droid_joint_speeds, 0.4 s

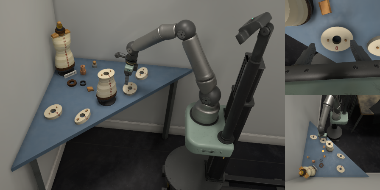R joints 25 25 0 108 6 42 -23, 502 -200 107, 10 2 -99, -11 -99 -3, 81. Torso joints 393. Base. Camera 352 1249 1364, 3 -72 -69, -99 -9 6

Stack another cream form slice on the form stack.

[-0.10, 0.21, -0.13, -0.02, -0.11, -0.01, 0.23, 0.26, 0.000, 0.000, 0.000, 0.000]
